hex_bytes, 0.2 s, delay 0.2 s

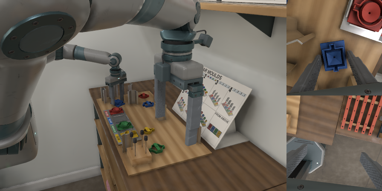R 69 296 489, 0 100 0, 42 0 -91, 128. L -170 607 1296, 0 100 0, -69 0 -72, 62. Base. Camera 638, -1 41 91, 100 2 0

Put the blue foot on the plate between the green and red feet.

8008008008008008000007FF807801800800800B1E800800800
